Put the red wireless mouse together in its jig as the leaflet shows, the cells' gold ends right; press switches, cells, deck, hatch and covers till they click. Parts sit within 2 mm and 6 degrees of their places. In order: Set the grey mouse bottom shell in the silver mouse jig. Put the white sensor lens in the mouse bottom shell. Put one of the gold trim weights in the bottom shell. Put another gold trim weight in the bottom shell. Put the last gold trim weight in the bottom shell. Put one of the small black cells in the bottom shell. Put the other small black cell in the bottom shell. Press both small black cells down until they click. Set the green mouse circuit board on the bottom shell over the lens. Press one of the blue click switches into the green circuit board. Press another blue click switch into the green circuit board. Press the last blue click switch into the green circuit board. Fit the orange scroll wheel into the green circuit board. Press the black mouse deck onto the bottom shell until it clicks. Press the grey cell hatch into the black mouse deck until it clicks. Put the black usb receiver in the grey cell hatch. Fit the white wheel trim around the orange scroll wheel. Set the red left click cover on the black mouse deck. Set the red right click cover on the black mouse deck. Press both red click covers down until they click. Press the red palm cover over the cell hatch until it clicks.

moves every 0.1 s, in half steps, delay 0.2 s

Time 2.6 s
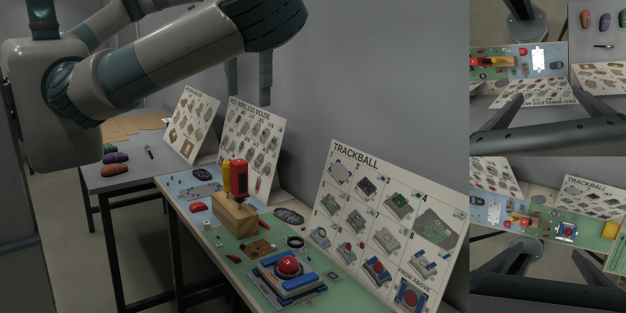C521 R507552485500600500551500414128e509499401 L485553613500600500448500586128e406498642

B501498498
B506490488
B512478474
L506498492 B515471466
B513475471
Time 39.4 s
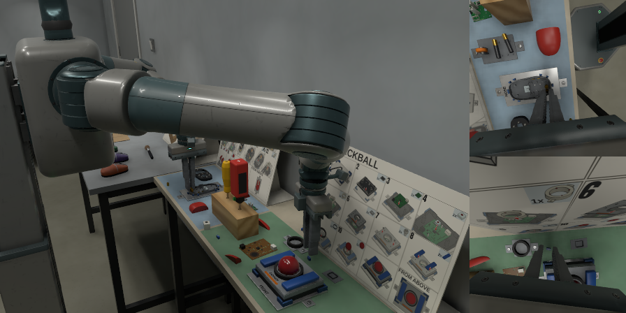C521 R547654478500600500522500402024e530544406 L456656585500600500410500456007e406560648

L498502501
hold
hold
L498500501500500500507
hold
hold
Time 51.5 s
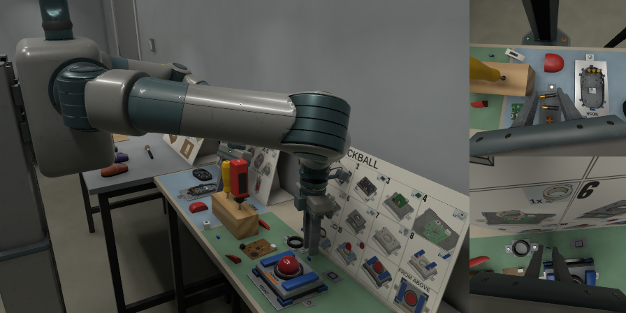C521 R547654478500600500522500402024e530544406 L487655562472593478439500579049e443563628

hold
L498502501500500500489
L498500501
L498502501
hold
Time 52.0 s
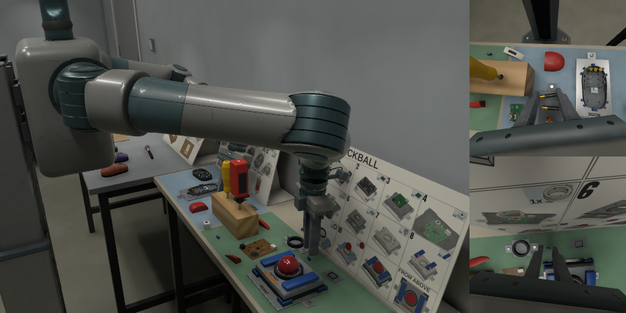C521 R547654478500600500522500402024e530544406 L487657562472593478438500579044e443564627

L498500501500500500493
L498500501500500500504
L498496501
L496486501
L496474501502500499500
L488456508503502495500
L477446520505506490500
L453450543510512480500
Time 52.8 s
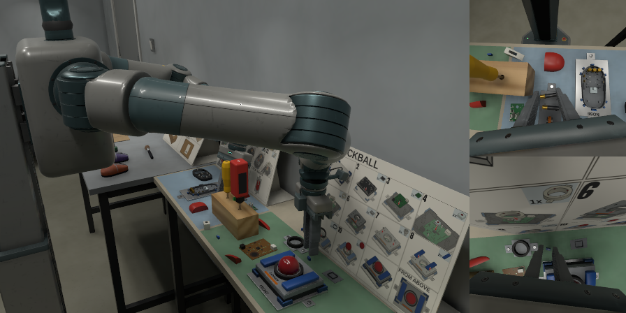C521 R547654478500600500522500402024e530544406 L487655562472593478439500579044e443563628

L431464565515518474500
L414478579518520471500
L409486583518520471500
L417496574517518473500e404476555
L430506563516516478500
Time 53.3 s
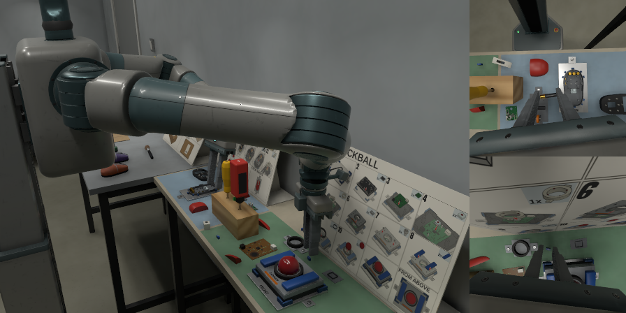C521 R547654478500600500522500402024e530544406 L477647572484598488446502584044e431554639

L453524543512512485500
L472538524510508491500
L487540511
L495532504
hold
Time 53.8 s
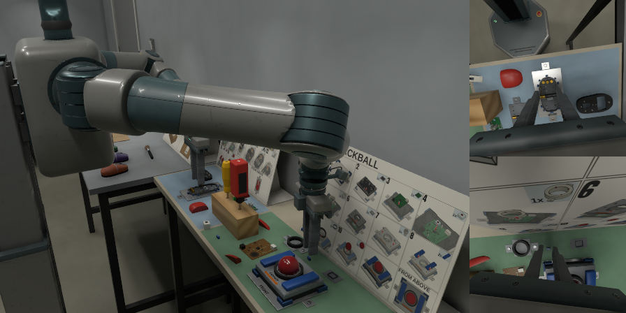C521 R547654478500600500522500402024e530544406 L463649584499600499456500590044e415553647

L497506499
hold
hold
hold
L499500498
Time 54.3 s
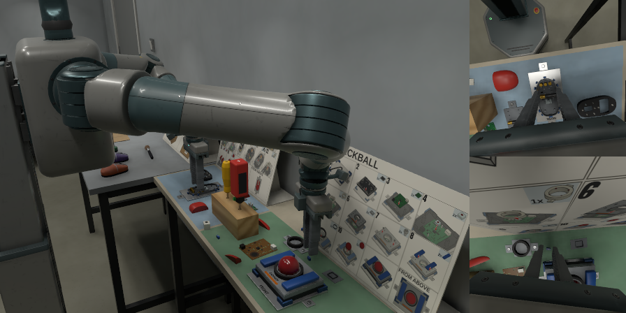C521 R547654478500600500522500402024e530544406 L463654584500600500456500590044e415555647

L499500496
L499500496
L499500498
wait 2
L497502499499498498500
L497506499
L497508499
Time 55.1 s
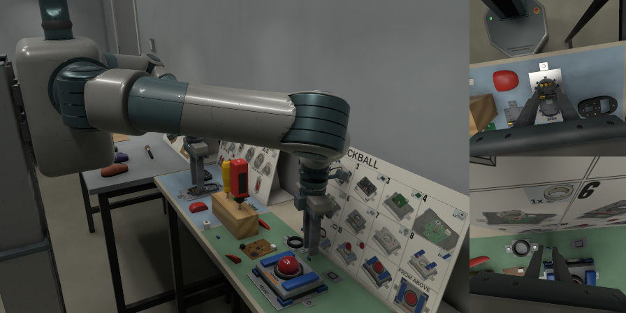C521 R547654478500600500522500402024e530544406 L463654584499600500456500590044e415556646

L497508499
L497506499
L497506499
hold
hold
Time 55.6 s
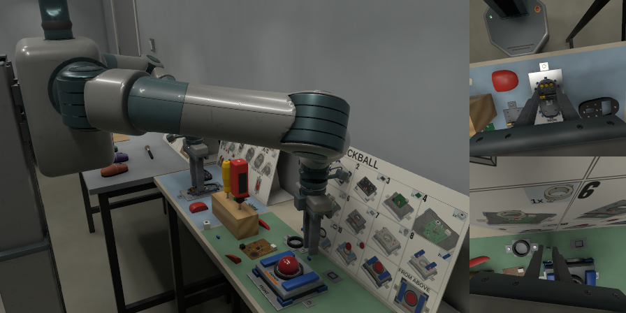C521 R547654478500600500522500402024e530544406 L463655584500600500455500589044e415557646

hold
L498500501500502500510
L498498501500502500506
hold
L497494499
L497488499
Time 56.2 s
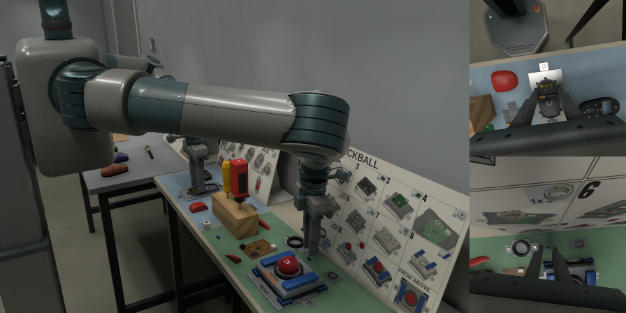C521 R547654478500600500522500402024e530544406 L463656584500600500456500590050e415557646

L499476498
L508464493
L525454486500500500505
L553460470
L580472455
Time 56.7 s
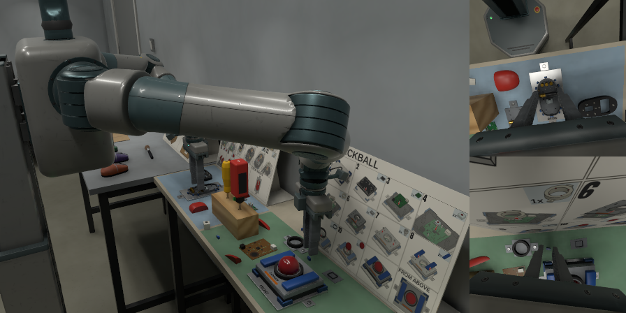C521 R547654478500600500522500402024e530544406 L463653584500600500456500590050e415555647

L599486442
L606494440e606500438
L600502444
L584510454
L556524467
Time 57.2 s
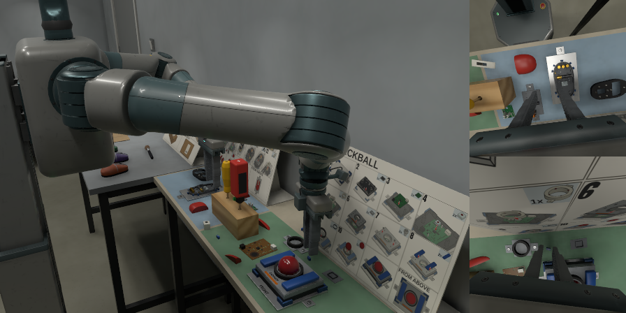C521 R547654478500600500522500402024e530544406 L480647575500600500456500590055e431553639

L534534481
L514534491
L504526499
hold
L498506501
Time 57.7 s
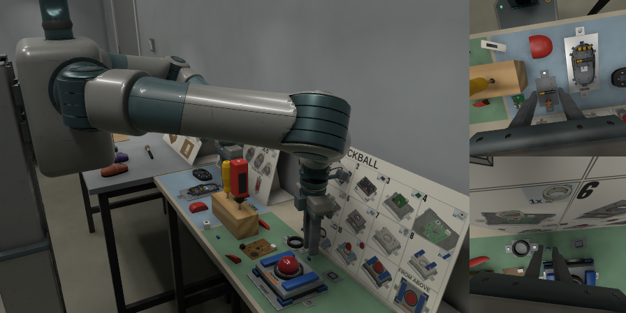C521 R547654478500600500522500402024e530544406 L493653568500600500456500590055e442557630

hold
hold
hold
L497502499
L497506499500498500500
L497510499
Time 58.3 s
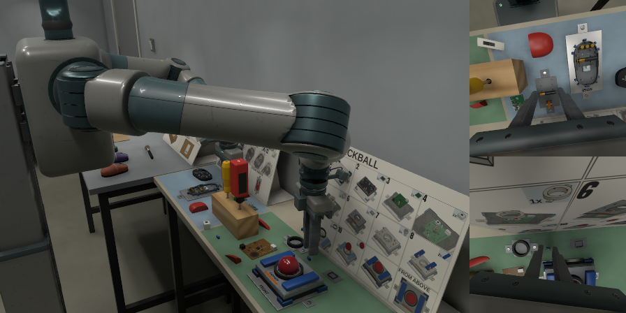C521 R547654478500600500522500402024e530544406 L493655568500600500456500590055e442558630

L498512501
L498510501
L498508501
L498504501
L496502501500500500483
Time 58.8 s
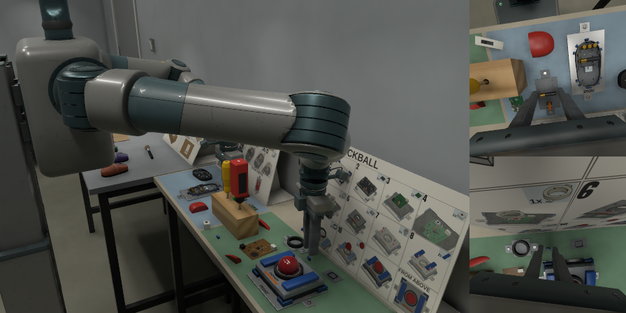C521 R547654478500600500522500402024e530544406 L493657568500600500455500589055e442560630

L496502501
hold
hold
hold
L498500501500500500493
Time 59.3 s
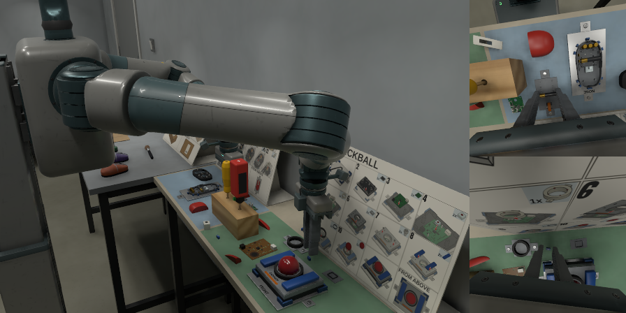C521 R547654478500600500522500402024e530544406 L493658568500600500455500589044e442560629

L498496501500500500504
L498486501
L496472501
L487454504
L470442512
L436446529
L405458544
L382474556
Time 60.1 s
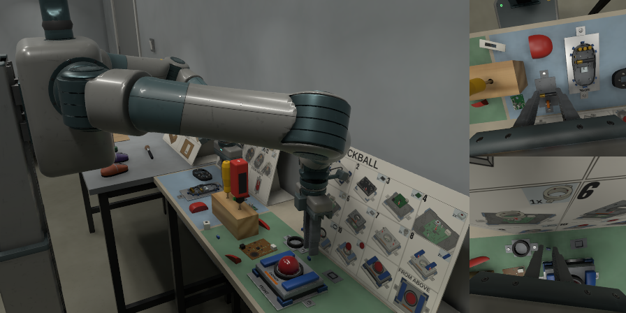C521 R547654478500600500522500402024e530544406 L491651569500600500455500590044e441556632

L376486558e397482563
L385496553501502502500
L404508542
L435526528
L463542516
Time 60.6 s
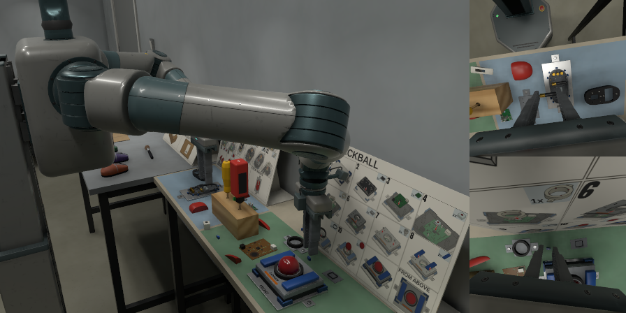C521 R547654478500600500522500402024e530544406 L469646579501600500456501590044e421552644

L485544505
L494534502
hold
L497506499
L497500499
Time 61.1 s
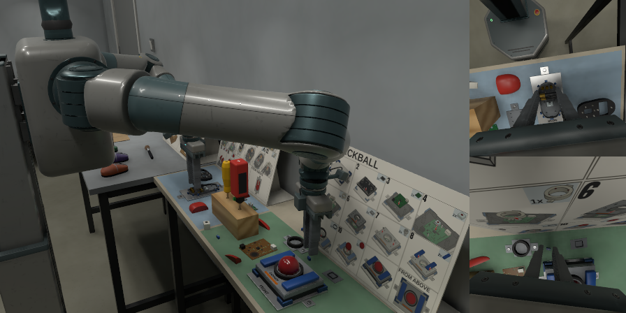C521 R547654478500600500522500402024e530544406 L461653583500600500456500590044e414556647

hold
hold
L500500500
L500502500500498500500
hold
L497504499
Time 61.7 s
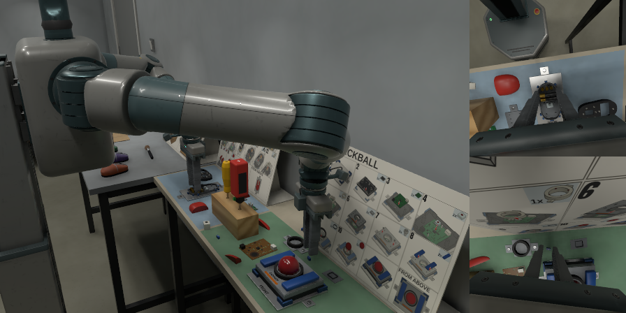C521 R547654478500600500522500402024e530544406 L461654583500600500456500590044e414556647

L497506499
L497508499
L497506499
L497506499
hold
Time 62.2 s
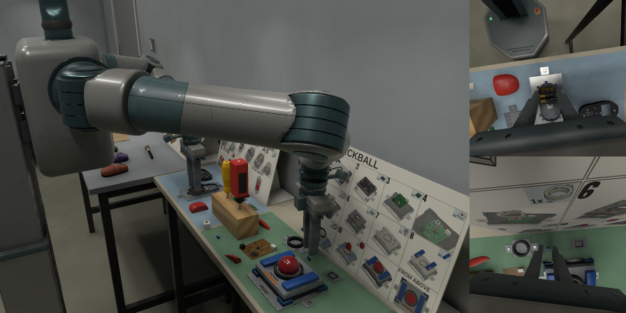C521 R547654478500600500522500402024e530544406 L461655583500600500455500590044e414557646

hold
hold
L497500499
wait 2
L497500499500502500510
L497498499500502500505
hold
L498496501
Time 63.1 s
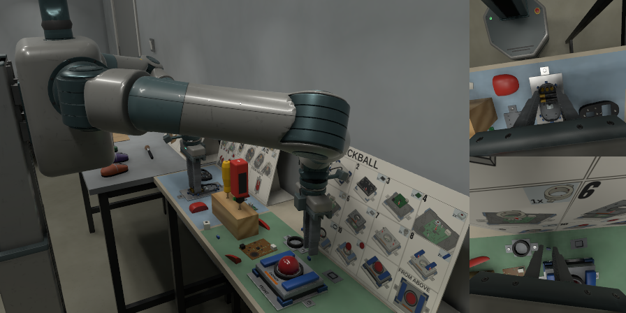C521 R547654478500600500522500402024e530544406 L461656583500600500456500590052e414557646

hold
L498492501
L500488500
L503488501
L508490504
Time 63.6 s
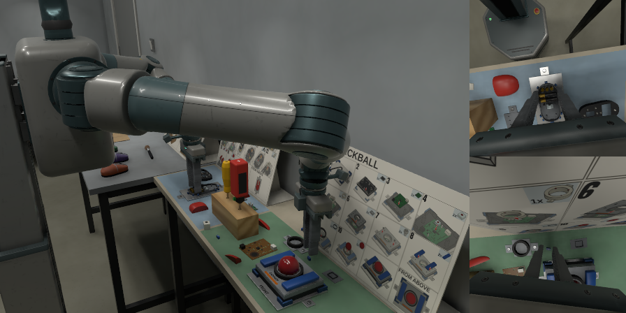C521 R547654478500600500522500402024e530544406 L460655583500600500456500590049e414557647

L511494507
L513496506499500498464
L510500505
hold
hold
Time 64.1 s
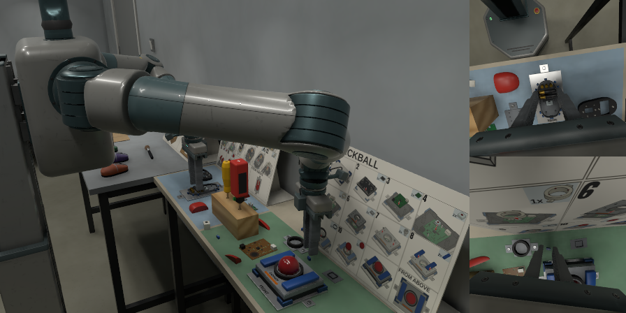C521 R547654478500600500522500402024e530544406 L462654584500600500456500590037e414556647

L497500499
L497504499
L497510499
L498516501
L497516499
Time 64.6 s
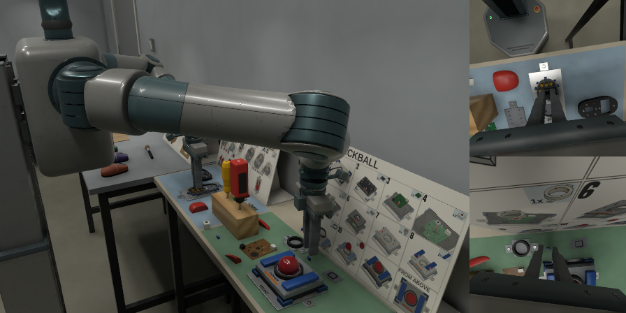C521 R547654478500600500522500402024e530544406 L463654584501600500456500590013e414556647

L497520499
L497524499
L497520499
hold
hold
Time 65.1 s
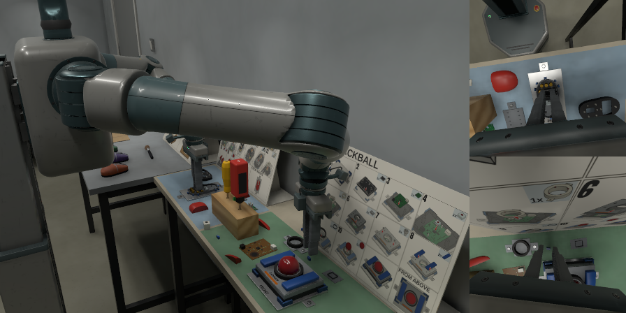C521 R547654478500600500522500402024e530544406 L463656584501600500456500590013e414557646

L497508499e506500498
L497494499
L499468498499498503500
L508438491
L531422473497498503500
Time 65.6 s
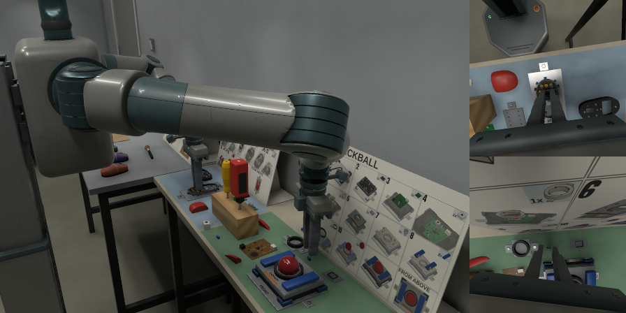C521 R547654478500600500522500402024e530544406 L463656584500600500456500590013e415557646

L560426451496498506512
L589442433495496510500
L610456419496494512500e627480431
L620474412494494513500e631492417
L622488409493494511500e624504409
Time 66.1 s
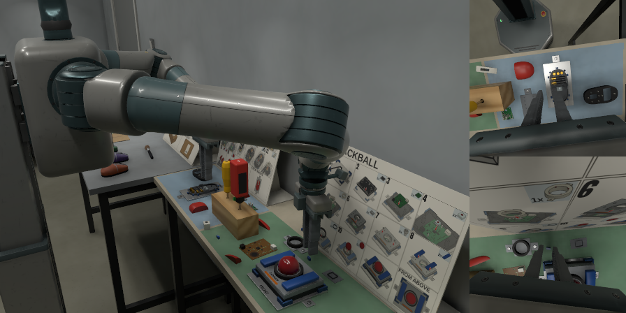C521 R547654478500600500522500402024e530544406 L474642576496600498454500589025e424550643

L618504411493496511500e612520404
L609516416494496508500e602524401
L596528426496496508500e583534407
L579536440496496506500e567534417
L552546460e545540437
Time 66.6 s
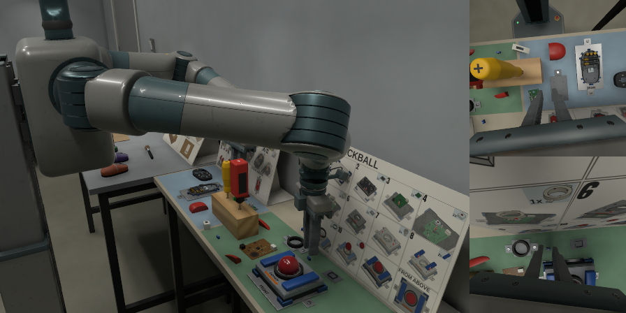C521 R547654478500600500522500402024e530544406 L500641558487599493451500587025e450551624

L529550480498498501500
L510544492
L502532499
L499516503
L496508501
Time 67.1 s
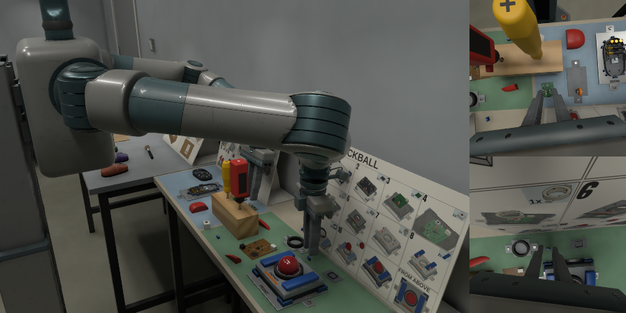C521 R547654478500600500522500402024e530544406 L510651550484598491449500586025e460559611

hold
hold
hold
L498502501
L498508501
L496514501
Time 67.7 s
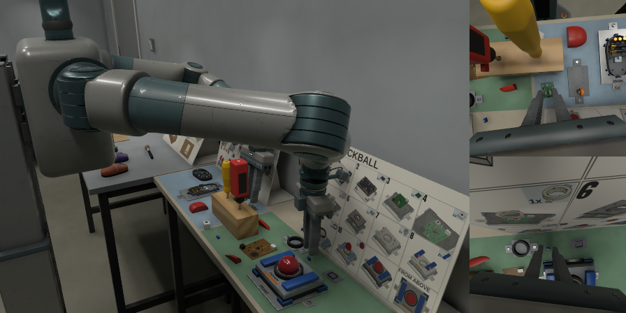C521 R547654478500600500522500402024e530544406 L510652551485598491449500586025e460560611

L496516501
L498516501
L498516501
L498516501
L498514501
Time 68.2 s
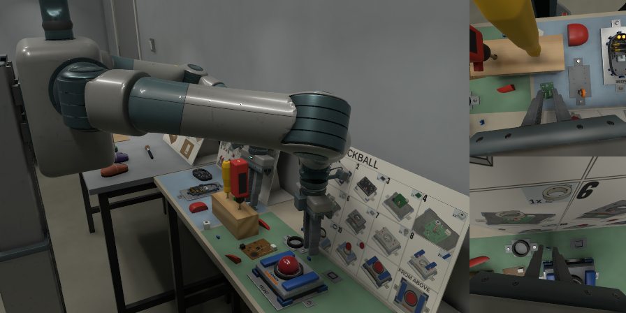C521 R547654478500600500522500402024e530544406 L510656551485598491449500586025e460562611

hold
L496502501500500500485
L496500501
hold
hold
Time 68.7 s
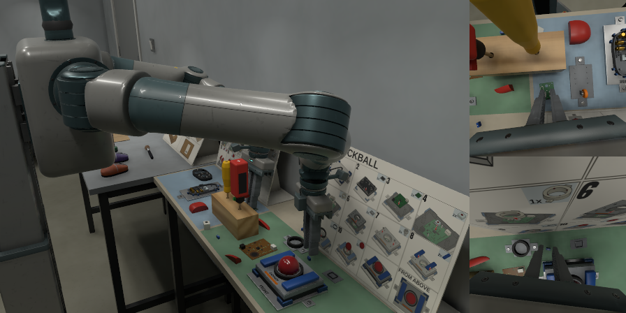C521 R547654478500600500522500402024e530544406 L510658551484598491449500586014e460563610

L498500501500500500495
L498498501
L498496501
L498486501
L496472501
L494446506
L485424513
L467404534500502500500
